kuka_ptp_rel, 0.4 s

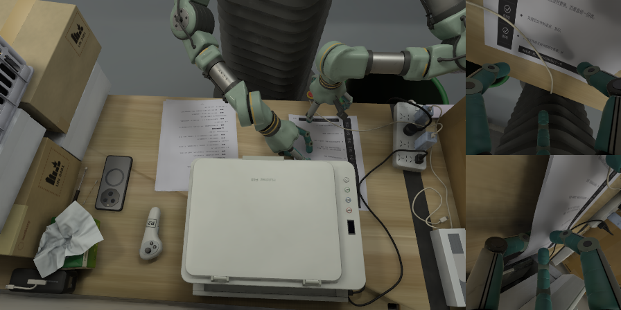R joints 52 -9 -73 56 -120 60 109, 472 266 793, -5 69 -72, -23 69 68, 21, tips 0 -18 146, 16 10 147, -16 10 147. L joints 45 56 -75 129 -154 113 16, 300 260 799, -12 4 -99, 95 -30 -13, 103, tips 0 60 146, 51 -30 147, -52 -30 147. Torso joints 392. Base. Camera 853 249 1667, -32 -18 -93, -41 91 -4

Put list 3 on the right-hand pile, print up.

R: GRIP(4.7)
R: SET_thumb({thumb_x 0.0, thumb_y 4.3, thumb_z 0.3})
R: SET_index({index_x -4.4, index_y -3.2, index_z -1.5})
R: SET_middle({middle_x 4.4, middle_y -2.6, middle_z -1.5})
L: GRIP(103.9)
